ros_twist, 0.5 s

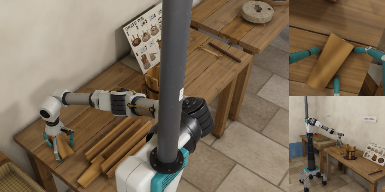R 662 -98 12, 0 0 -100, 27 96 0, 103, tips 0 -58 200, 51 29 200, -50 29 200. Base. Camera -343 459 1459, 46 -54 -71, -76 -65 0

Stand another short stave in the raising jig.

twist: {linear: {x: 0.000, y: 0.000, z: 0.000}, angular: {x: 0.00, y: 0.00, z: 0.00}}
gripper: {position: 0.078}
thumb: {thumb_x: 0.000, thumb_y: 0.028, thumb_z: 0.000}
index: {index_x: -0.024, index_y: -0.013, index_z: -0.001}
middle: {middle_x: 0.023, middle_y: -0.013, middle_z: 0.000}
cmd_vel: {linear: {x: 0.000, y: 0.000}, angular: {z: 0.000}}
